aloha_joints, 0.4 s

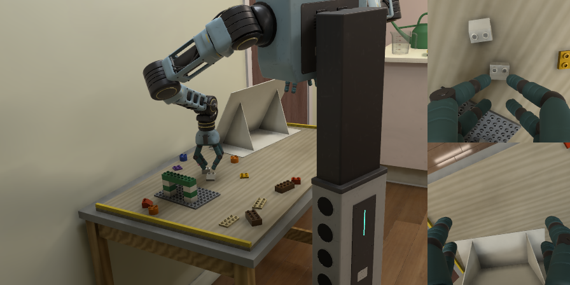R joints 71 82 -84 130 79 -82 -41, 352 -298 1048, 0 0 -100, 0 100 0, 112, tips 19 -66 131, 19 66 131, -19 66 131, -19 -66 131. L joints 56 36 -98 92 -122 65 -69, 398 135 836, 0 0 -100, -71 -70 0, 18, tips 19 17 131, 19 -17 131, -19 -17 131, -19 18 131. Torso joints 850. Base. Camera -916 1060 1465, 77 -55 -32, -60 -79 -7
[0.970, 0.620, -1.714, 1.613, -2.132, 1.131, -1.202, 0.16, 0.019, 0.017, 0.131, 0.019, -0.017, 0.131, -0.019, -0.017, 0.131, -0.019, 0.018, 0.131, 1.231, 1.439, -1.468, 2.278, 1.383, -1.424, -0.721, 1.00, 0.019, -0.066, 0.131, 0.019, 0.066, 0.131, -0.019, 0.066, 0.131, -0.019, -0.066, 0.131, 0.850, 0.000, 0.000, 0.000]

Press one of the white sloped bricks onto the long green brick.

[0.970, 0.609, -1.721, 1.598, -2.130, 1.128, -1.236, 0.14, 0.019, 0.016, 0.131, 0.019, -0.016, 0.131, -0.019, -0.016, 0.131, -0.019, 0.017, 0.131, 1.231, 1.440, -1.468, 2.277, 1.383, -1.424, -0.721, 1.00, 0.019, -0.066, 0.131, 0.019, 0.066, 0.131, -0.019, 0.066, 0.131, -0.019, -0.066, 0.131, 0.850, 0.000, 0.000, 0.000]
